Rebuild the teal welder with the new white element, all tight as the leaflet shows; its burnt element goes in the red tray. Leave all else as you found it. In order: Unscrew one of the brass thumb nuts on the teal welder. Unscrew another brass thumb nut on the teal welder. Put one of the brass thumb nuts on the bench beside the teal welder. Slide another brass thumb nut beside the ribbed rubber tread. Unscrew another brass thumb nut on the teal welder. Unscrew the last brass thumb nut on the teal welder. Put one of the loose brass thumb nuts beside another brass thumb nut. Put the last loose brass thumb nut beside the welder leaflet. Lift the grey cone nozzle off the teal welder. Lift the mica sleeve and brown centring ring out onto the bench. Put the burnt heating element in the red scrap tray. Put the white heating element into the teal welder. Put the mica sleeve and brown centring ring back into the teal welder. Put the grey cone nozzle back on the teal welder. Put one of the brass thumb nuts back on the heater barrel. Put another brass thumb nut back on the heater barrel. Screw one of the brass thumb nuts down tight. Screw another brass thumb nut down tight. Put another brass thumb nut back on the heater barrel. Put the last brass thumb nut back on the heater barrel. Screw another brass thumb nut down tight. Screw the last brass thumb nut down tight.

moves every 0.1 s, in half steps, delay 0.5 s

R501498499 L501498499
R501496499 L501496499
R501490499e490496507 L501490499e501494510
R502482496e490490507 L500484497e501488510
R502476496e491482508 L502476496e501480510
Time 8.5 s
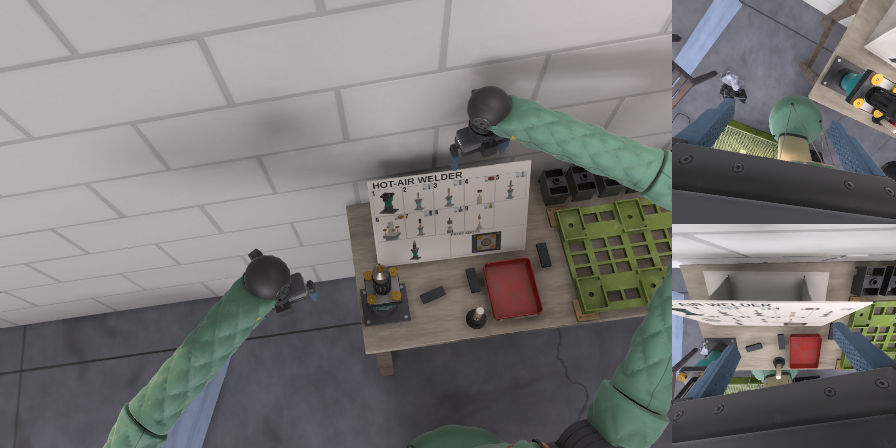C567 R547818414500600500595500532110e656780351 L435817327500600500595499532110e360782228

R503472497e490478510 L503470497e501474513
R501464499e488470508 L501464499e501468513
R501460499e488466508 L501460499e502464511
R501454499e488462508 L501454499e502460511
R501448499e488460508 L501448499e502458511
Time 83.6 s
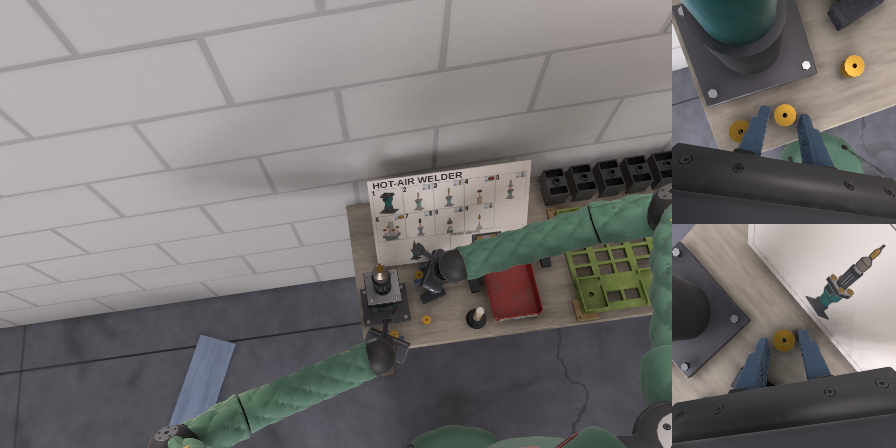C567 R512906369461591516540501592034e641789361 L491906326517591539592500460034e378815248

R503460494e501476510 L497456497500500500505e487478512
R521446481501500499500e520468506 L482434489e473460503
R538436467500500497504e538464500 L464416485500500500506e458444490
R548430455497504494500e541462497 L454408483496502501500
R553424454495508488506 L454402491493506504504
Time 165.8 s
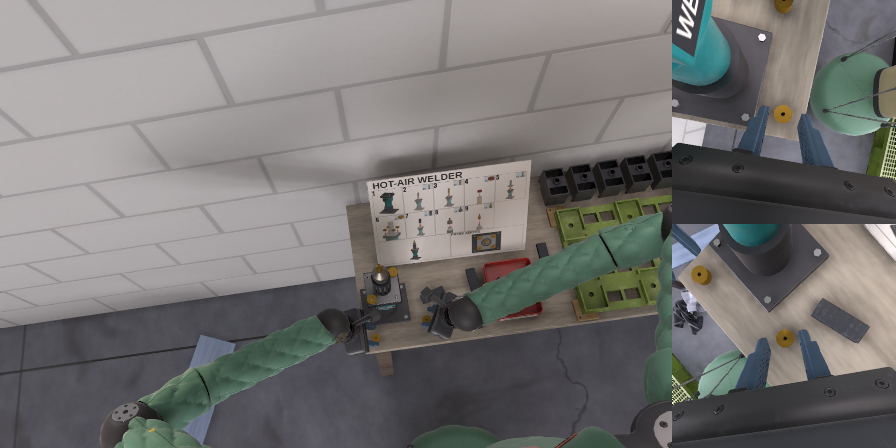C567 R515898337461591516539500592035e647796355 L478899325542590505512500401035e366788257

R503522497 L501522499
R501518499e489506502 L500520497
R500516497e489504502 L500516497
R500508497e491502503 L500508497
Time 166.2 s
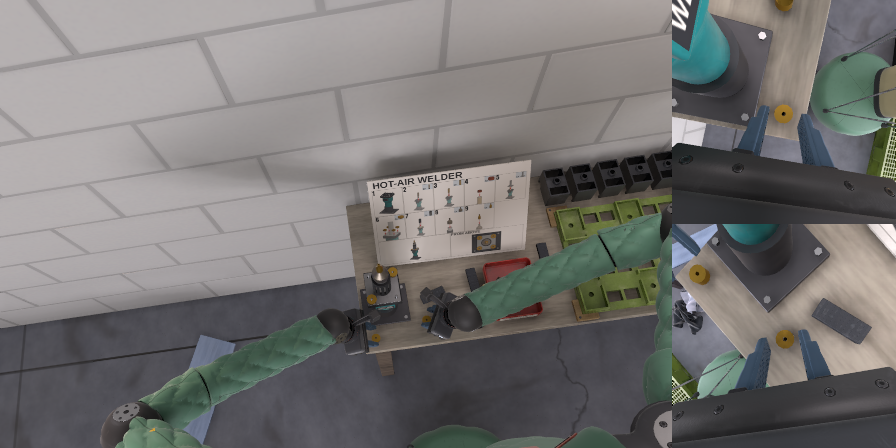C567 R515900336462591516539500592035e647796355 L478900325542590505512500401035e366789257

R501502499
hold
R501498499500502500478 L501496499500500500477
hold
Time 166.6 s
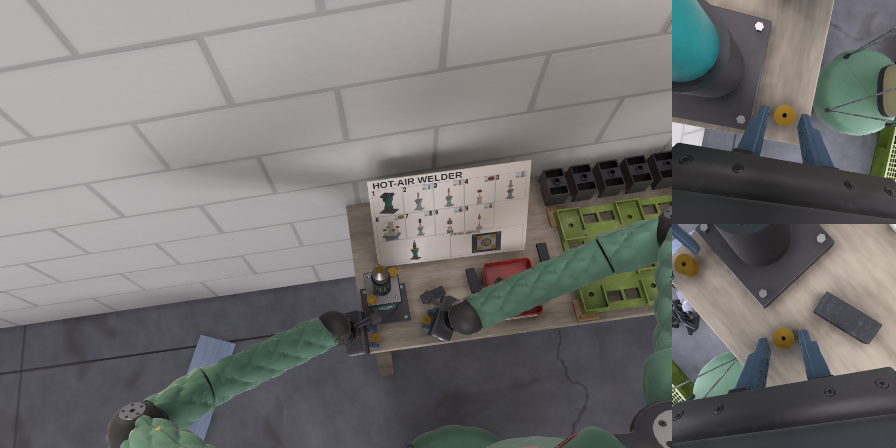C567 R516905336461591517539499592035e646799354 L478905324542591505511500401035e367792257

hold
hold
hold
hold
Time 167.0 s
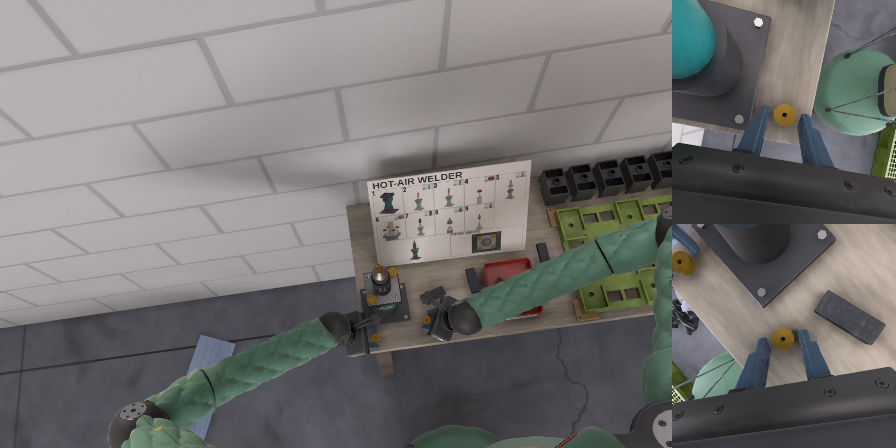C567 R516906336462591517539499592035e646800354 L478906324542591505511500401035e368792257

R501478499 L501476499
R500456497 L500452500
R500430497500498500500e504460519 L490426507
R500412497500494500500e506446524 L481410515
R497400500500492500500e506440527 L476396525
R493396498500492500500e502438528 L475396529
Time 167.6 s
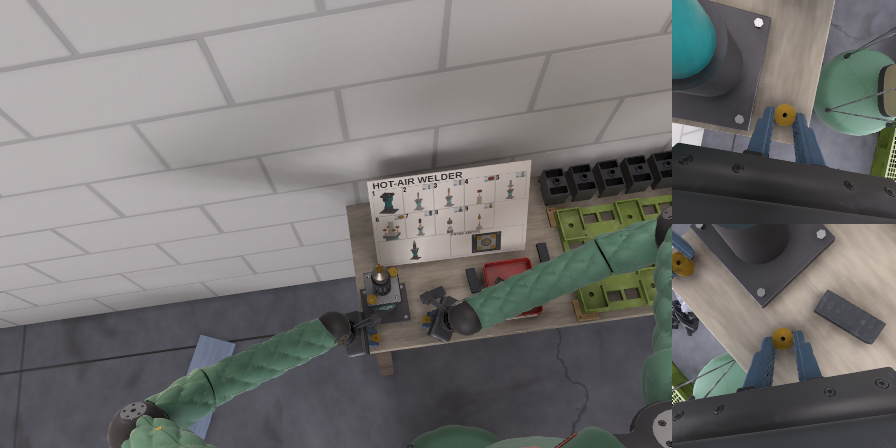C567 R516906336462591517540500592024e646800353 L478906324542591505511500401023e368792257

R490392501500490500500e498432530 L475394534500506500500
R486392502500490500500e493434528 L475394537500514500500
R481398504500490500500e488436528 L482400542500522500500
R476398503500490500500e481436529 L488400546500530500500
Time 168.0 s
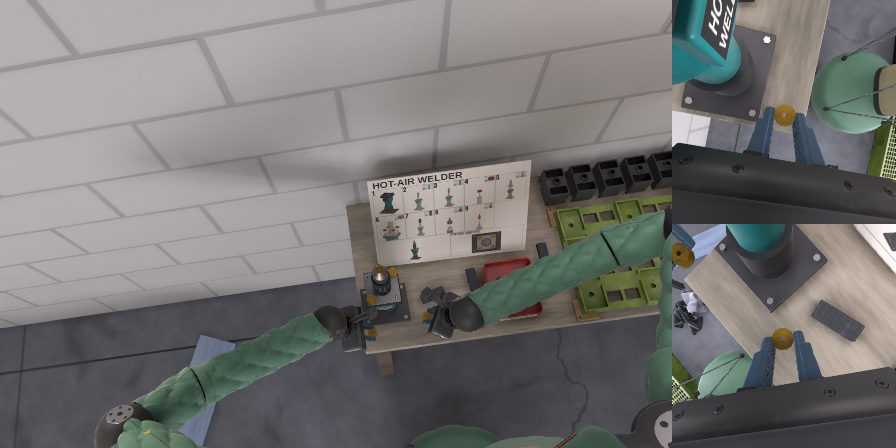C567 R515893336461591517538499592024e648793356 L476892326542591505511501401023e364784256

R466402507500490500500e471438530 L499406555499532501500
R453412511500490500500e455446531 L512416563499532501500
R439448516e438468530 L533450568500524500500
R430484519500496500500 L549480567500516500500
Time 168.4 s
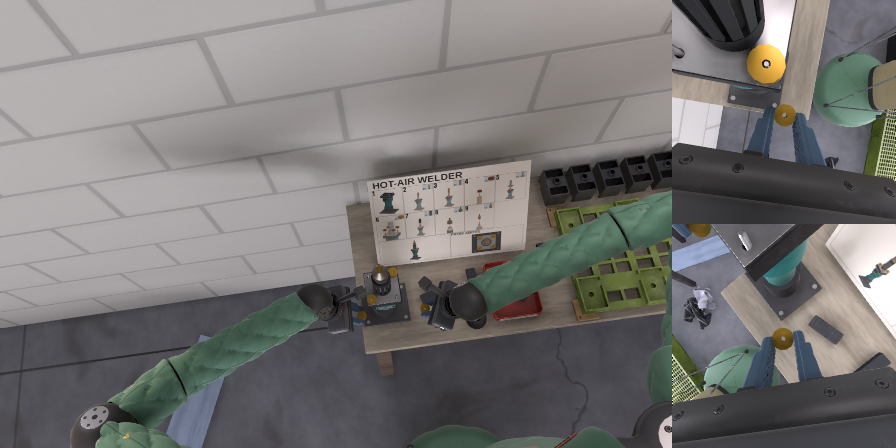C567 R513870337460591514532499595024e649779361 L470870334542591503507501400023e359772255

R454514512 L538512541500508500500
R483524502 L519524515
R500518494 L506518500
L503504494
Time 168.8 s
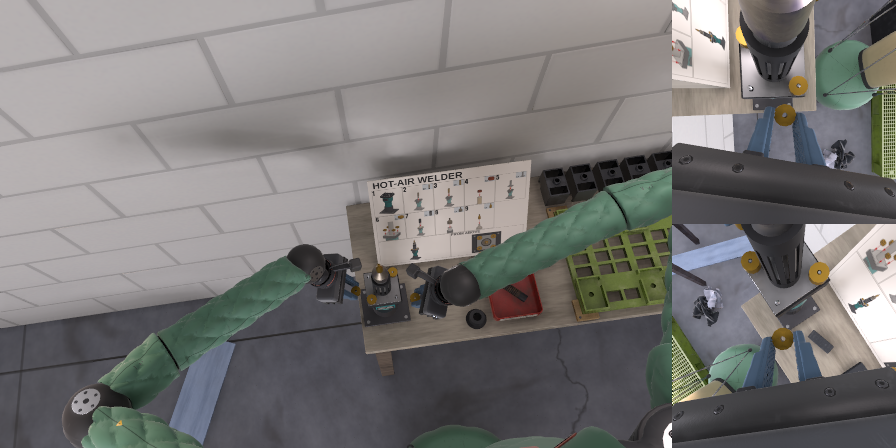C567 R506850339459591511525499597024e644767367 L469851345541591493484500401023e361762265

hold
hold
hold
hold
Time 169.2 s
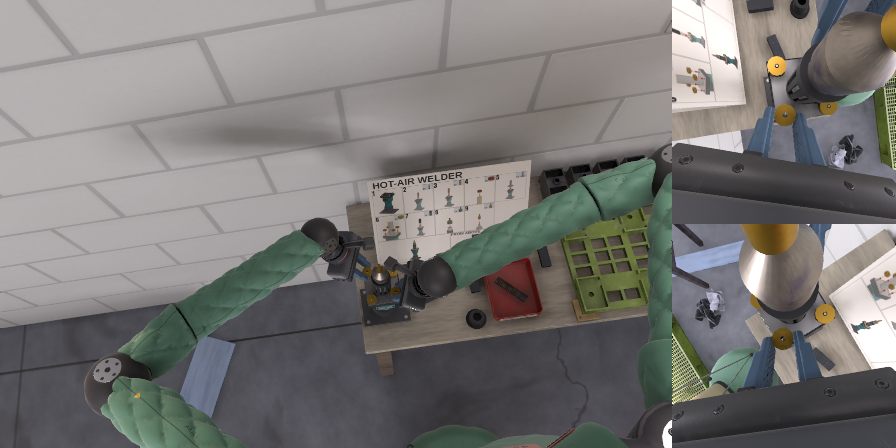C567 R495851342459591510523499597024e634768371 L477851356541591490476500403023e368765276

R501498501 L500498500
R501498501 L501498499
hold
hold
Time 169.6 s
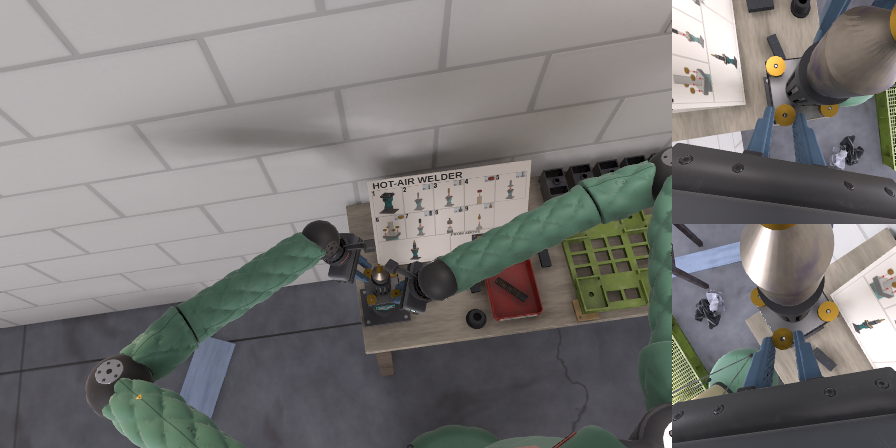C567 R496852341459591511524499597024e634768370 L477852355541591490477500403023e368765276

hold
hold
R502504496 L501504499
R503512494 L500510497
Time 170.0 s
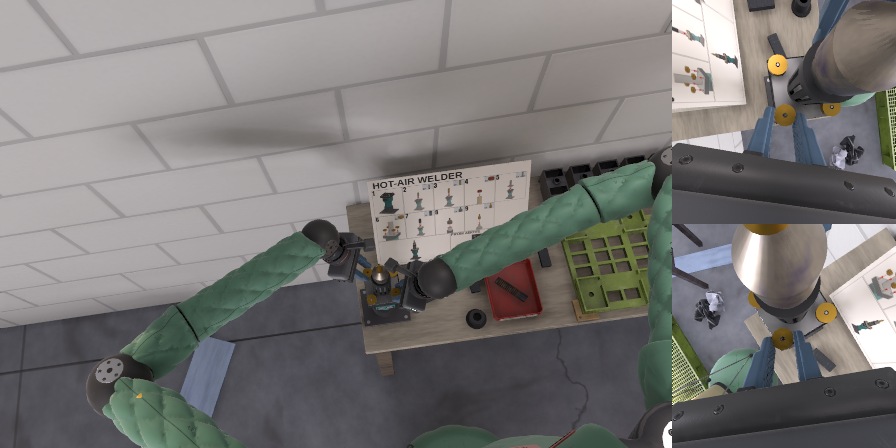C567 R496852342459591511524499597024e634768370 L477852356541591490477500403023e368765276

R503514494 L502512496e508504512
R502512496 L500512497e509504513
R500508497 L501506499e508510509
hold
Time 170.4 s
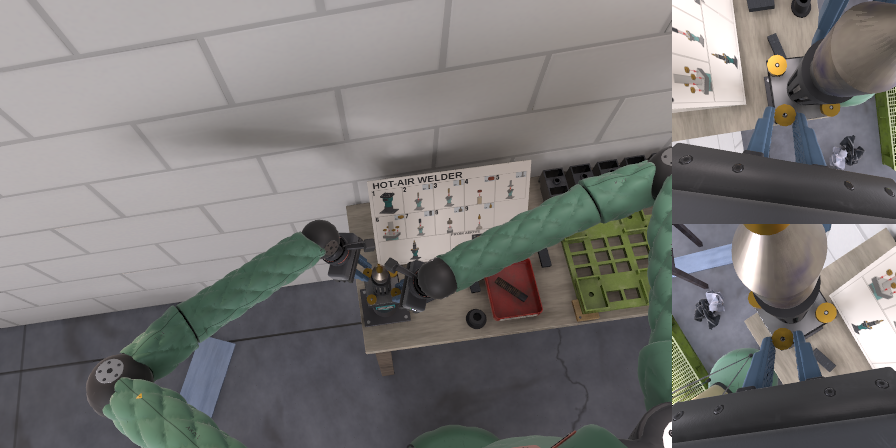C567 R496852342459591511524499597024e634768370 L477852355541591490477500403023e368765276

hold
hold
hold
hold
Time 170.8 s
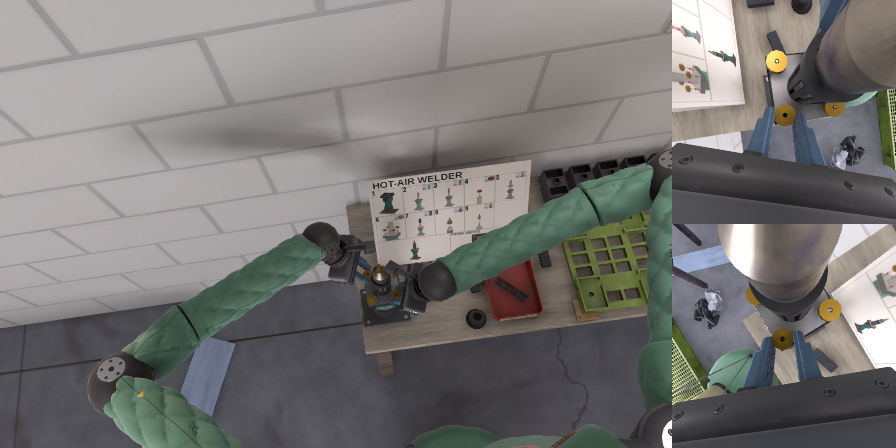C567 R496856341459591511524499597024e634770370 L476856355541591490477500403023e368765277

L502496496
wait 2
L501496499
hold
L501498499
R500502497499498501500 L500504497
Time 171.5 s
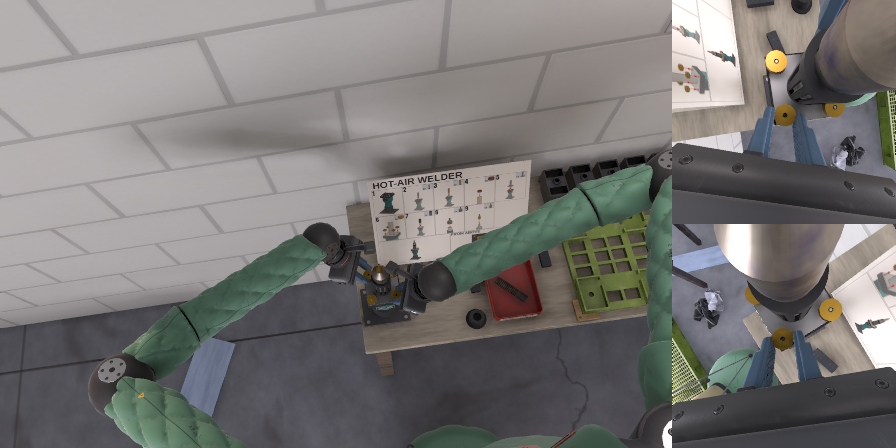C567 R496856341459591511524499597024e634771370 L477856355541591490477500403023e368766276

R500508497497502500500 L502508496500502500500
R500506497499516501500 L503506497500516500500
R500500497500530500500e490526495 L503502497501530501500
R500500497500538500500 L503500497501538501500
R500500497500538500500 L502500496500540500500
R500500497499538501500 L502500496500540500500e524502535
R500500497499536501510 L502500496500536500510
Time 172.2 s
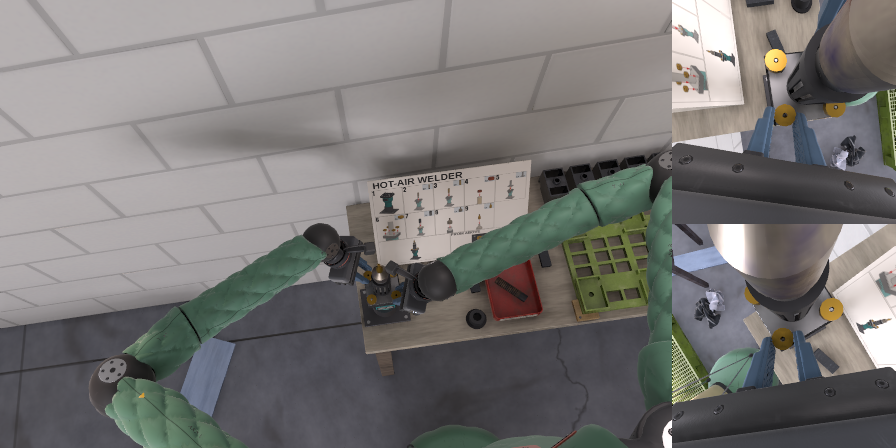C567 R496857341459591510524500597024e634771370 L477857355541591490476500403023e369767276

R500500497500522500505 L502500496500522500505
R500500497500508500500
hold
R500498500 L503496494
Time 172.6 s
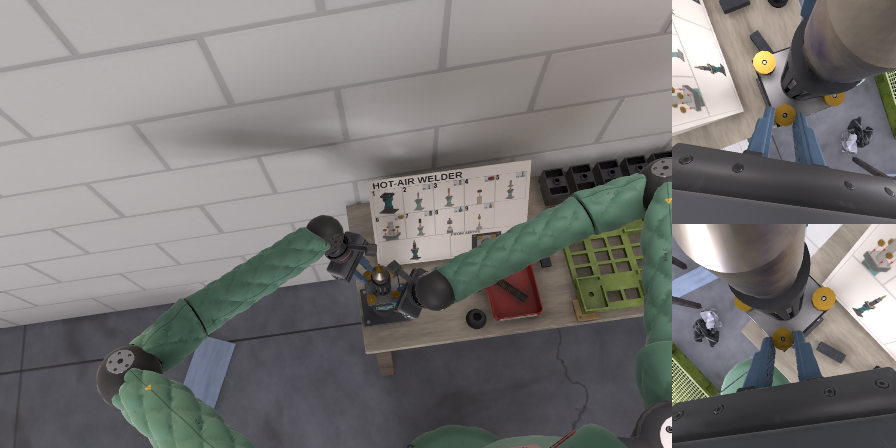C567 R496857341463591520547500588023e632778368 L477857355537591480452500412023e372767281

R494498511e491490505 L509496486
R487498518e486488508 L515498481
R486496505 L517498489500502500500
R490496490 L513498502
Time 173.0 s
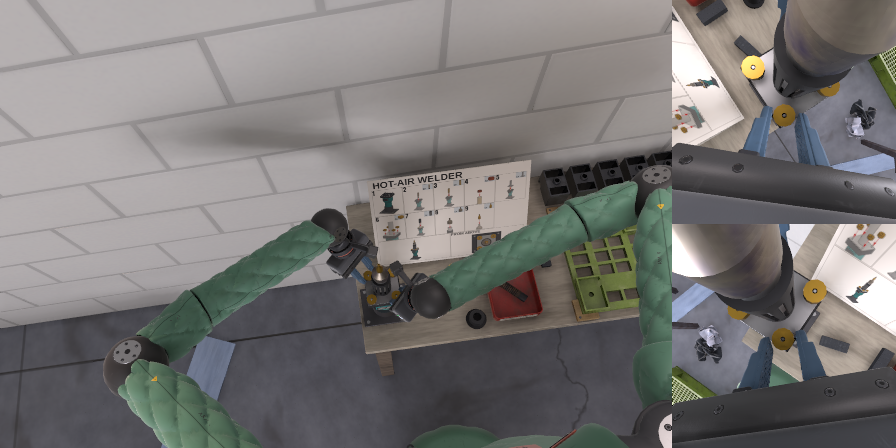C567 R496857341467591526562500579028e630783367 L477857355533591474438500421028e374767284

R511498476 L492498518
R528498471 L474498525
R529498481 L474496513
R517498501 L486496494
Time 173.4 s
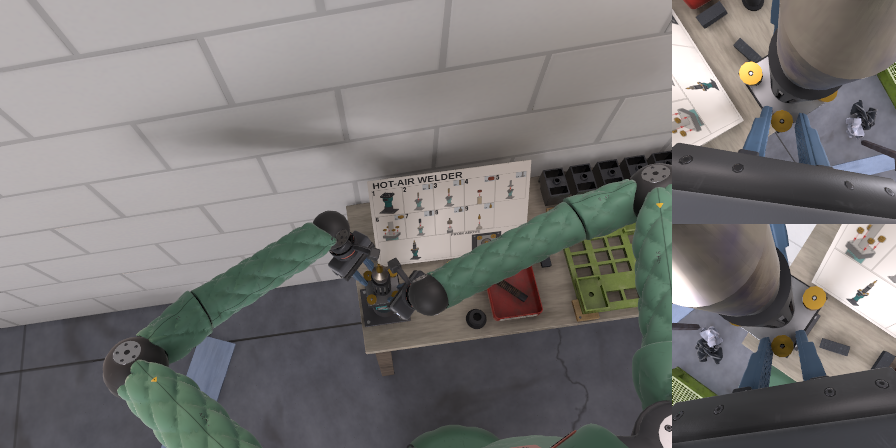C567 R494858343467591525562501579029e629782368 L478857354533591474438501421029e374767284

R494498517 L506496478e500500500
R474498522 L528498471
R474498513 L526498481
R485498495e479500506 L514500501
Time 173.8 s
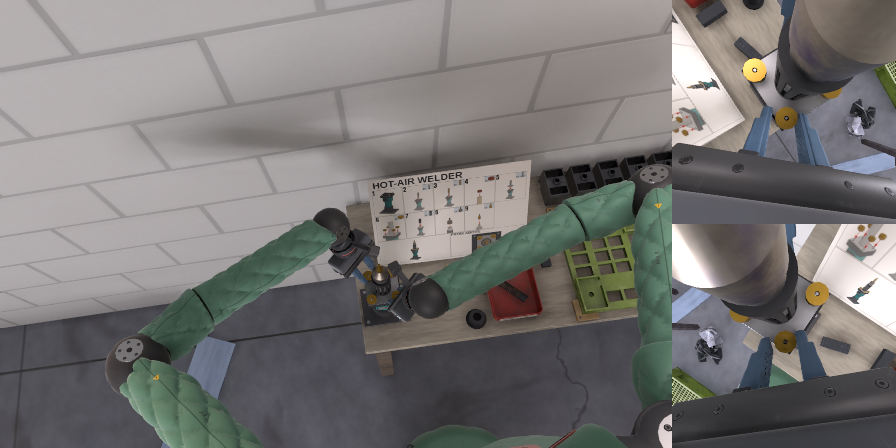C567 R496857341467591526562500578029e630783367 L477857356533590473438500422029e375767285

R509498478e497500500 L492498518
R528496471e517502495 L475496523
R530496480e524500494 L474496513
R518498499e517496498 L488496492
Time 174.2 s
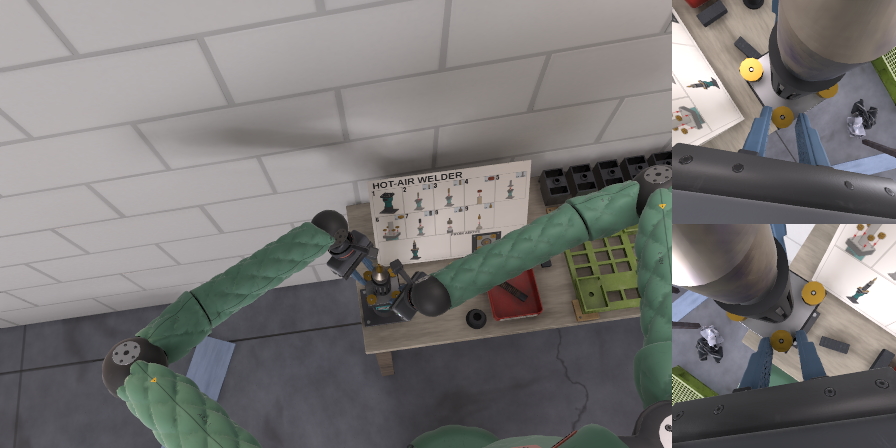C567 R495857342466591525561501579029e630782367 L478857354533591475438501421029e374767284

R492498518e496492504 L508496476
R472498523e477496508 L528498471
R474498513e474498508 L526500481
R486498494 L514500501
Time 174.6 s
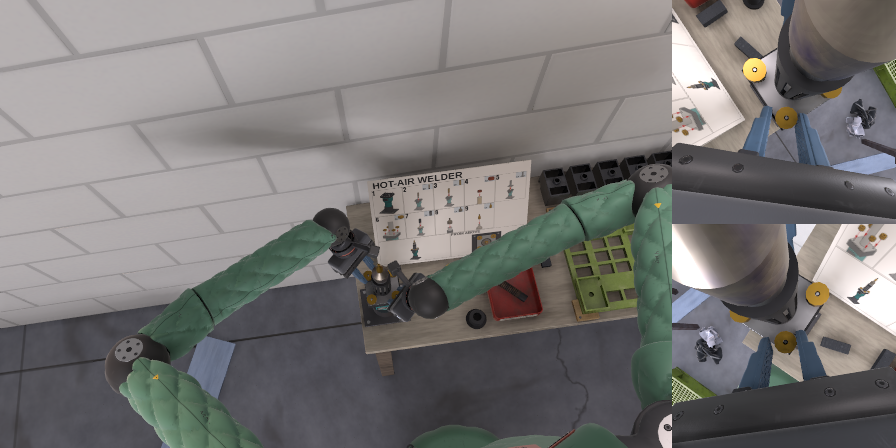C567 R495857341467591526562500579029e630782367 L477857356533591474438500422029e375767285

R509498478 L494498517
R528498471 L475496523
R530498480 L476496512
R517498501 L488496492
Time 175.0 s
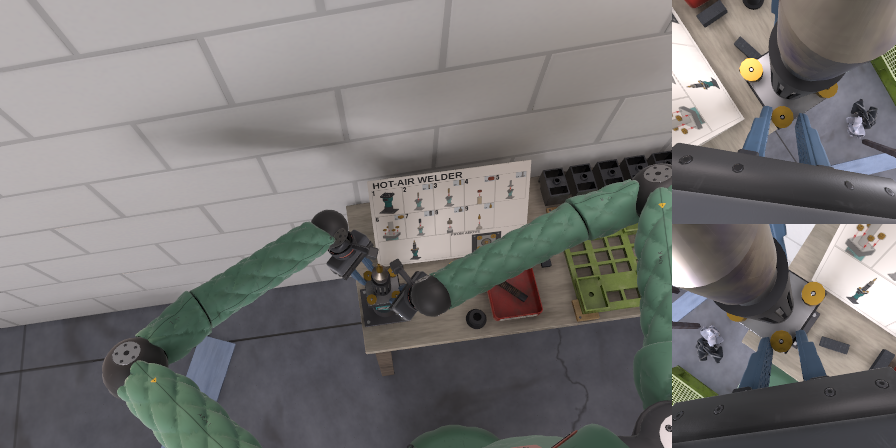C567 R495857343466591525561501579029e629782368 L478857354533591474438501422028e374767284

R492498518 L508498476
R472498523e476490509 L525498471e507506510
R473498515 L526500481e514502517
R485498495 L514500501
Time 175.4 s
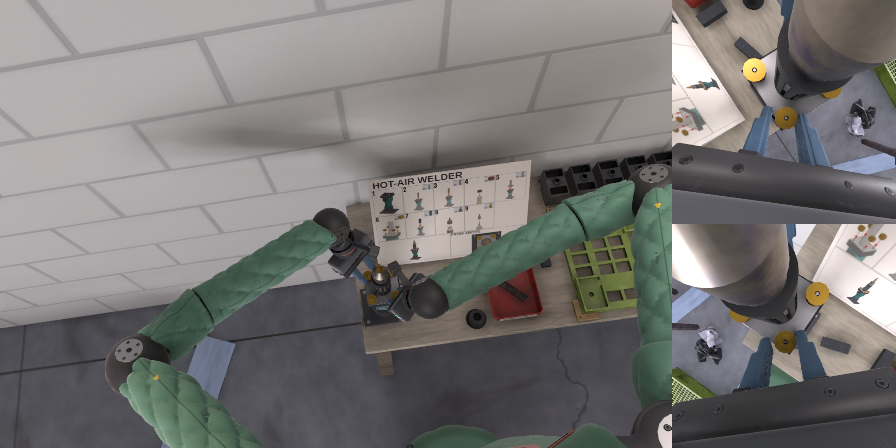C567 R496857341467591526562500578029e630783367 L477857356533590473438500422028e375767285

R509498478 L494498517
R529498470 L475496523
R530496480 L476496512
R517496501 L488496492
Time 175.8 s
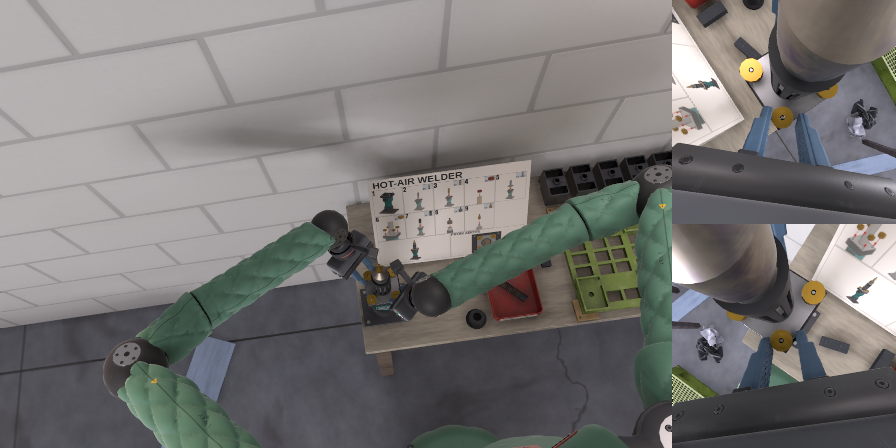C567 R495858342466591525561501579029e630782368 L478857354534591475438501422029e374767284

R492498518 L508496476
R472498523e476494509 L525498471
R473498515e471494510 L526498481
R483498497 L516500499
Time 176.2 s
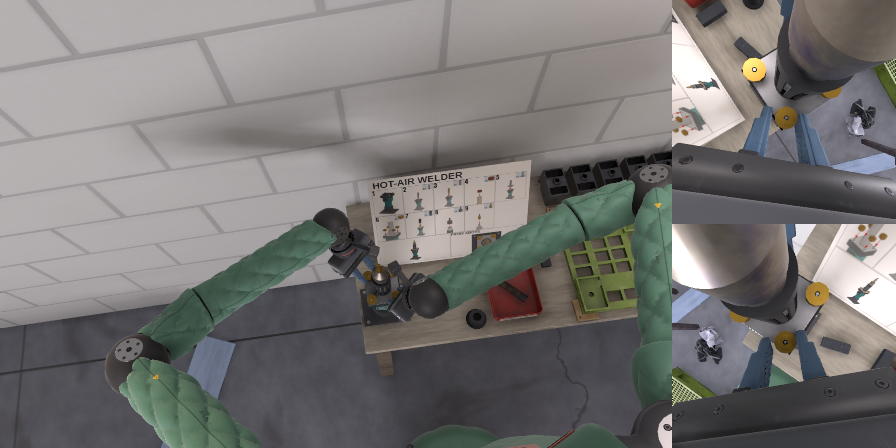C567 R496858341467591526562500579029e630783367 L477857356533590473438500422028e375767285

R508498476 L495498518
R528498471 L475496523e507498510
R530498480 L474494513
R518498499 L486494494
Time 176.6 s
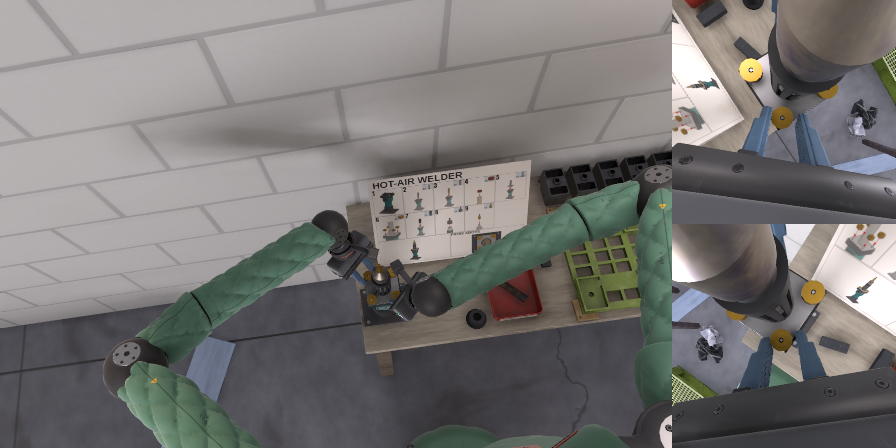C567 R495857342466591525561501579029e630782368 L478857354534591475438501421029e374767284

R494498517 L508498476
R474498525 L527498470
R473498515e471492510 L526500481
R485498495e479498506 L514500501
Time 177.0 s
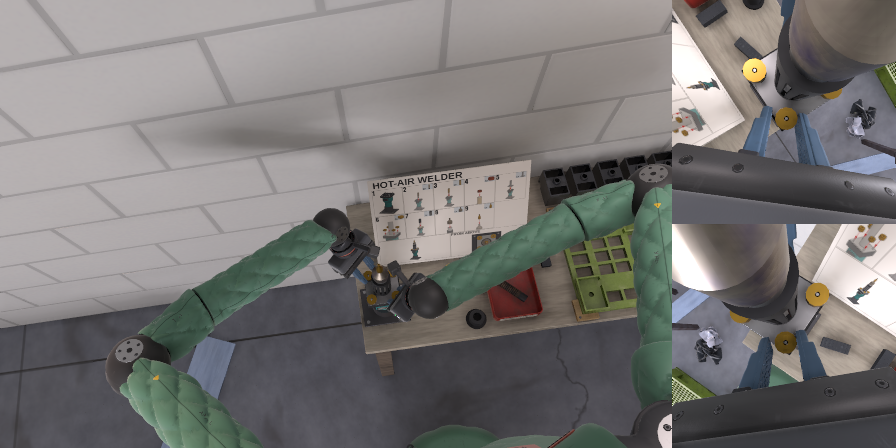C567 R495857341467591526562500579029e629783367 L477858356533590473438500422028e375767285

R508498476e499504499 L492498518
R528498471 L475496523
R530498480 L476494512
R517498501 L488496492
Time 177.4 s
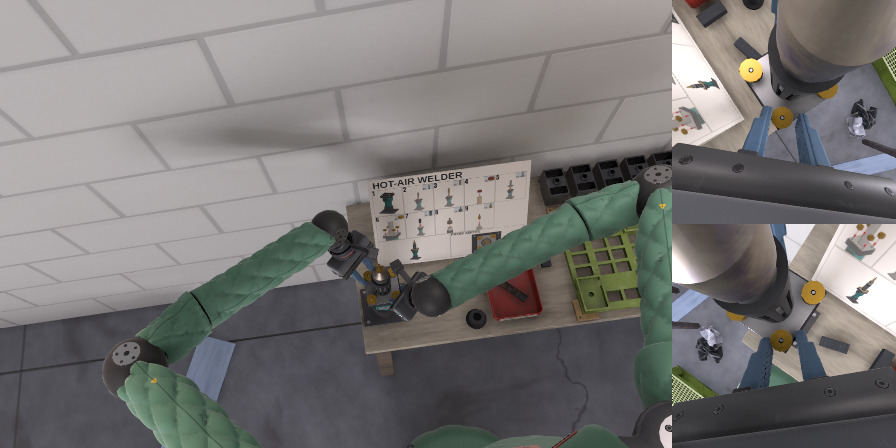C567 R495857342466591525561501579029e630782367 L478857354533591475438501422029e374767284

R492496518 L508498476
R474496525 L527498470e505506506
R477498522 L521500472e507500510
Le505500509
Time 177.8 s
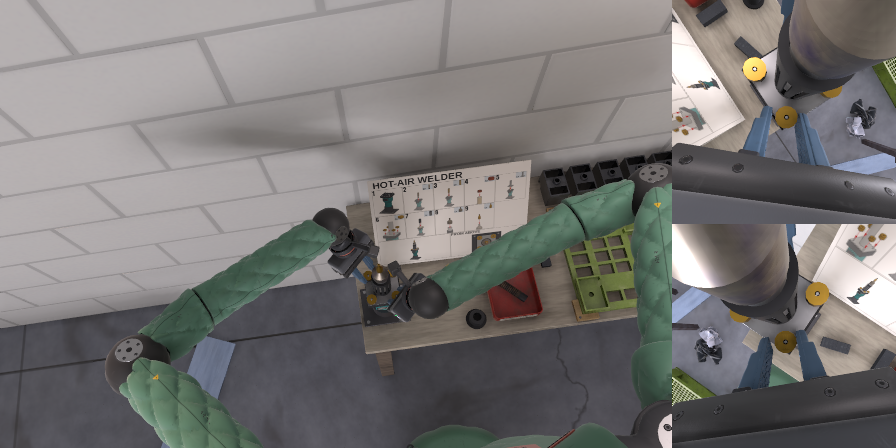C567 R496857341467591526562500579029e629782368 L477857356533590473438500422029e375767285

hold
hold
R499498496 L506500497
R496498487 L508500506
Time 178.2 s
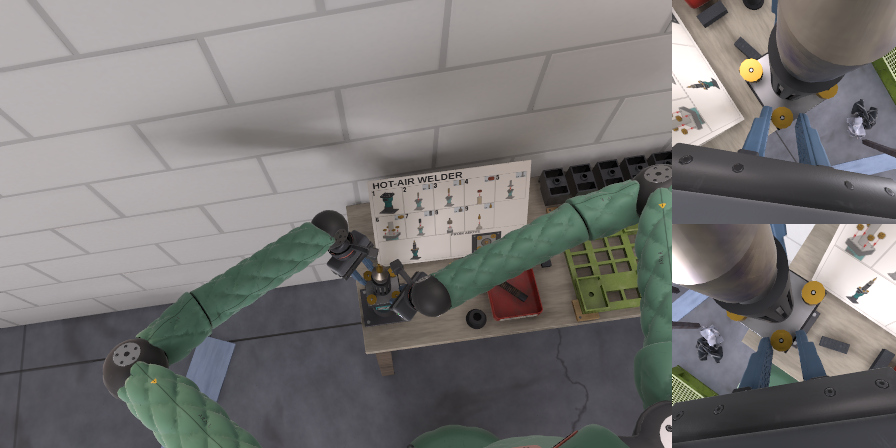C567 R495857342466591525561501579029e630782368 L478857354534591475438501422029e374767284

R511498476 L492498518
R528498471e517500495 L475498523
R529498481e521494497 L474496513
R516498499e516492499 L485496492
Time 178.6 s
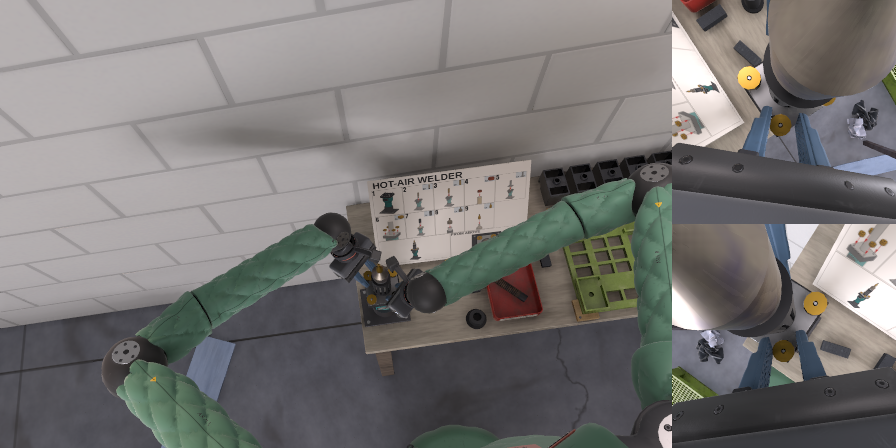C567 R493857344466591525561501579029e629782368 L479857353534591475438502422029e374766284

R492496518e496492504 L508498476
R474496525e477494508 L528498471
R473496515e474498508 L526498481
R485498495e479504503 L516498499
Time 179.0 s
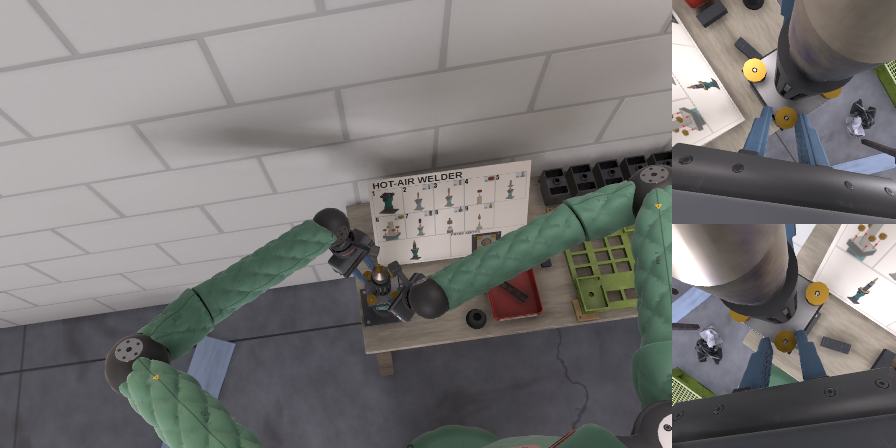C567 R496857341467591526562500579029e630783367 L477857356533590473438500422029e375766285

R509498478e499506499 L494498517
R529498470e519504494 L476498525
R530498480e524500494 L474496513
R517498501e517494498 L486496494
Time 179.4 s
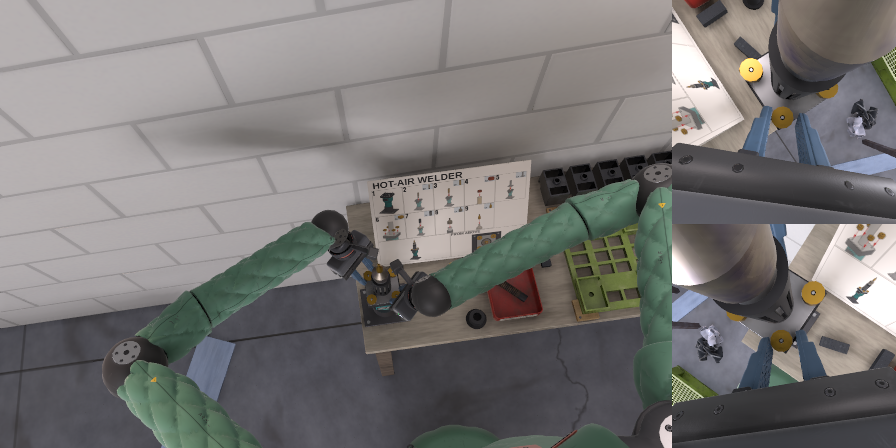C567 R495857343466591525561501579029e629782368 L478857354533591475438501422029e374766284

R492498518e497494503 L508498476
R472498523e477494508 L527498470
R474498513 L526500481
R485498495 L514500501
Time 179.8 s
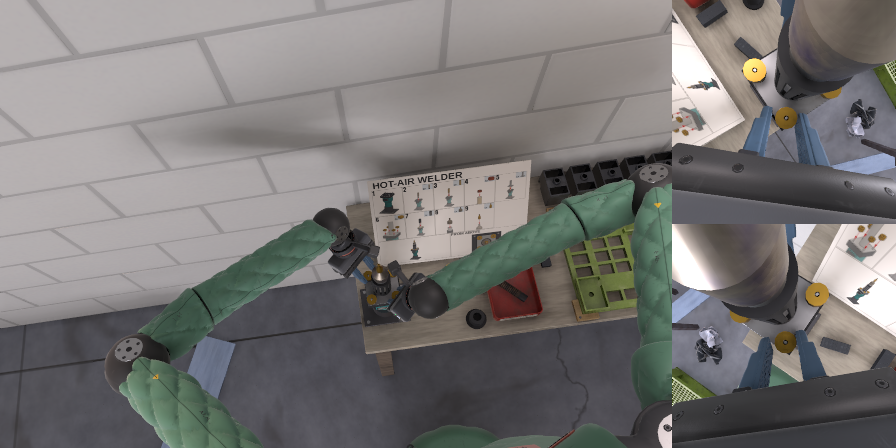C567 R496857341467591526562500579029e629782368 L477857356533590473438500422029e375766285

R508498476 L494498517
R528498471 L475496523
R530498480 L476496512
R518498499 L486496494
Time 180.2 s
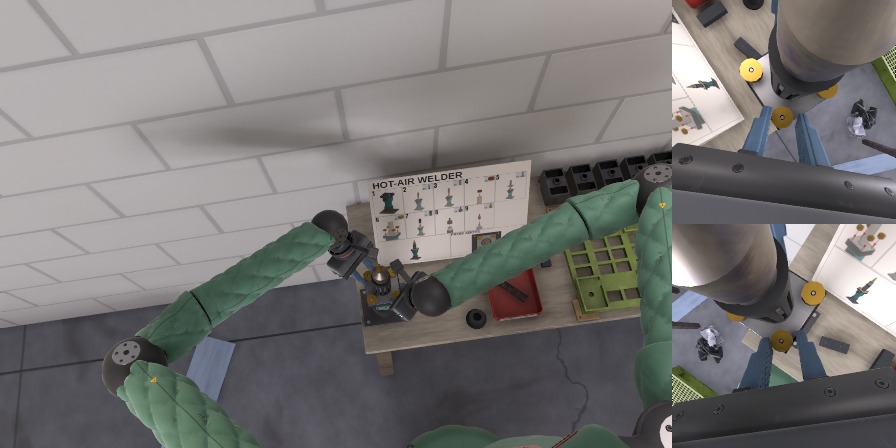C567 R495857342466591525561501579029e629781368 L478857354534591475438501422029e374766284

R492498518 L508498476
R472498523e476490512 L527498470
R473498515 L526500481
R485498495 L514500501
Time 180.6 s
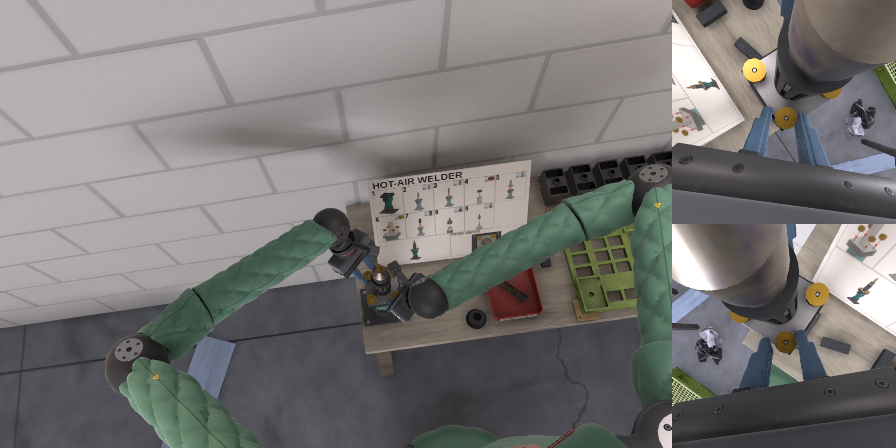C567 R495857341467591526562500578029e629782367 L477857356533590473438500422028e375767285

R509498478 L492498518e515500519
R528496471 L475496523e508496512
R530496480 L476494512
R518498499 L488496492
